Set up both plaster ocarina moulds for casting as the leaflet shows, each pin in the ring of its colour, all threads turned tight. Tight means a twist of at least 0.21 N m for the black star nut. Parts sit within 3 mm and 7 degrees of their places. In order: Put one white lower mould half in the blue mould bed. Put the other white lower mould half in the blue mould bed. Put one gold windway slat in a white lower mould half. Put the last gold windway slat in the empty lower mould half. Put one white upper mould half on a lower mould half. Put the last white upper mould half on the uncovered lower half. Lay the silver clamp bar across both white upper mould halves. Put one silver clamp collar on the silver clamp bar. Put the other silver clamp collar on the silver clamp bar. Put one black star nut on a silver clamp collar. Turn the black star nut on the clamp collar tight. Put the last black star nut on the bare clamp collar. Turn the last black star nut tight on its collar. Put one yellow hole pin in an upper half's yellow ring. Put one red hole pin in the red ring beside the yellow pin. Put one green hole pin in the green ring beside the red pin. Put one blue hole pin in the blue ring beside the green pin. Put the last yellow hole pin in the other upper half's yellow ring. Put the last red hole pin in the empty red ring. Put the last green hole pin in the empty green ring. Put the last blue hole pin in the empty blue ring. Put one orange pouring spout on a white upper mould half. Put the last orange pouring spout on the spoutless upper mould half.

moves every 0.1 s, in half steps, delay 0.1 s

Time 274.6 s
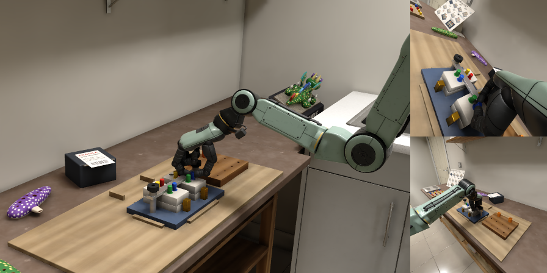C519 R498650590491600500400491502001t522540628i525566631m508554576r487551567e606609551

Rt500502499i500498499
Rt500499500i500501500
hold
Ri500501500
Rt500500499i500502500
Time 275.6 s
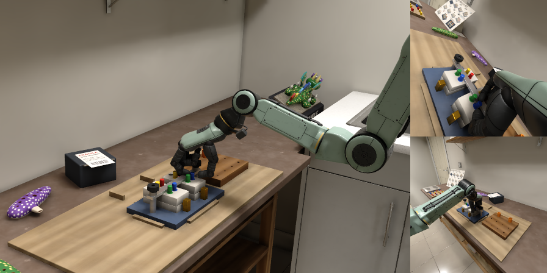C519 R499650590491600500400491502014t522530629i524573628m508553581r487550572e606609551

Rt500495500i497524501m500499506r500499506
Rt500499499i498513501m500499505r500499505
Rt500502500i498507503
Ri499505504
Ri499504504r500500501
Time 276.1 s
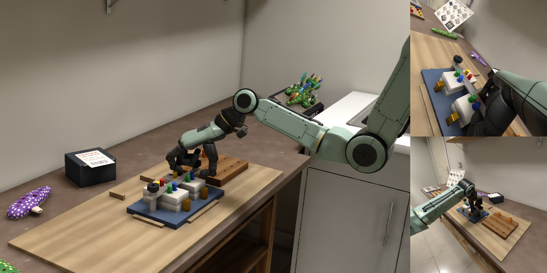C519 R498649590490599500401490502028t522525629i522592627m508552589r487549579e607609551

Ri499503504
Ri499502504
R498510500i499502504
R498500500i499502504
R498488504i499502503
R501474524
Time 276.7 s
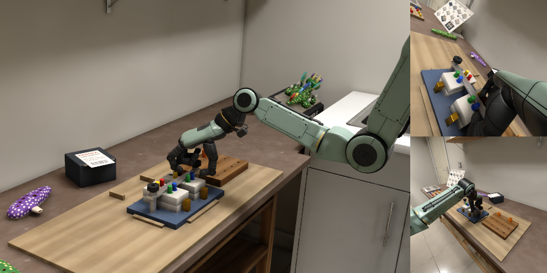C519 R498648590490599500401490502027t522526629i522590632m508553589r487549580e607609551

R506464550i500500501
R513470577i500497498
R517482595500500498500i501496497
R516490603
R516496603500498498500
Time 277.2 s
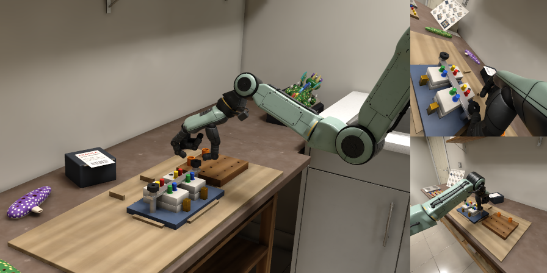C519 R500641606492600500400492502026t522526629i522589631m508553589r487549580e602606559

R516502603i500499500
R518506603
R518510603
R516516601502500500500
R515524595
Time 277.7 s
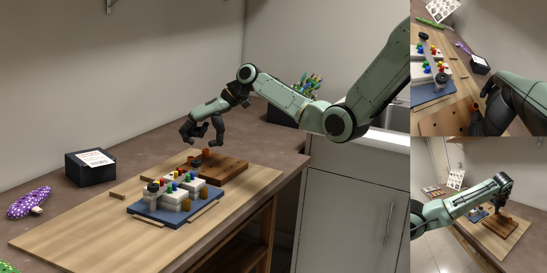C519 R505642635492600500400492501025t522526629i522587630m508553589r487549580e596598576

R514532587
R511536563502500500500
R506534536
R502522514
hold
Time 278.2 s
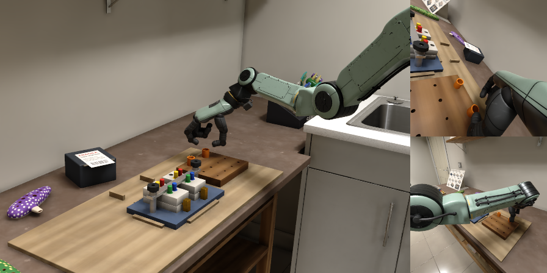C519 R508651655493600500400493500025t522526629i522587630m508553589r487549580e592588590

hold
hold
hold
R500512498t500503500i500497500
R500522498t501505500i501495500
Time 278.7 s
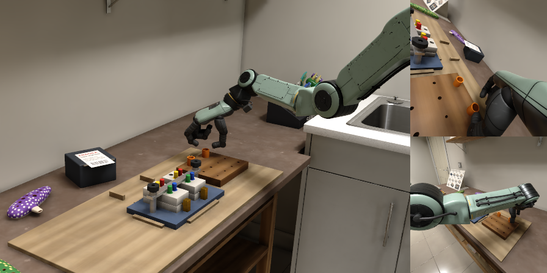C519 R508652655493600501400493500025t522526629i522587630m508553589r487549580e592588590

R500526498i501495500
R500522500t500503499i500495500
Rt500502499i501495500
R500502500t500502500i501495500
Rt500502500i501495500
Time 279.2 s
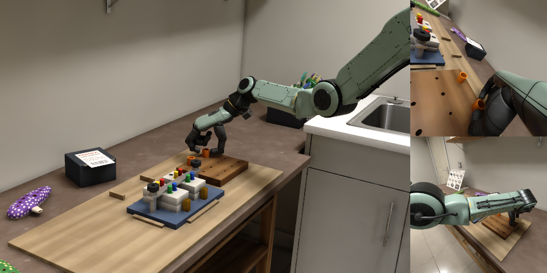C519 R508657655493600500400493500016t522531629i523580631m508553589r487549580e592588591

Rt500503500i500495500
Rt500504500i500495500
Ri500495500
Rt500500499i500499499
Rt500503498i501497498m500500498r500500498
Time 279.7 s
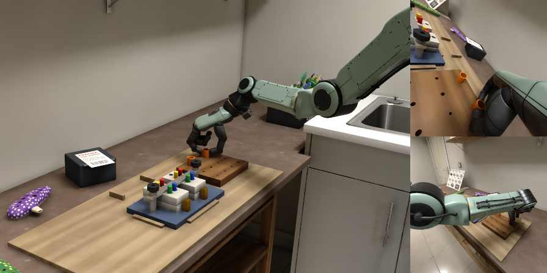C519 R508657655493600501400493500009t522535629i524573631m508553589r487549580e592588591

Rt500506497i501494496m500500496r500500496
Rt500507498i501493497
Rt500507498i501492497m500500496r500500496
R500500500t501507497m500500496r500500497
R500498500m500500496r500500497
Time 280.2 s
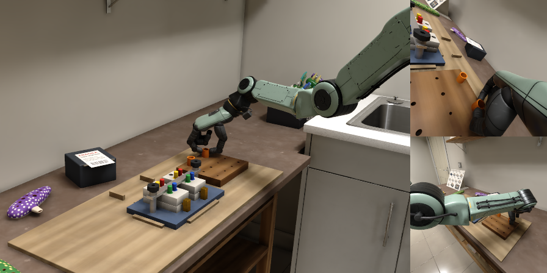C519 R508657655493600501400493500007t522536629i524572630m508553585r487549575e592588591

R500484500m500500496r500501497
R498468496500498500500
R492458479500490500500m500500496r500501497
R483456458500482500500
R473460437500474500500m500501497r500501497
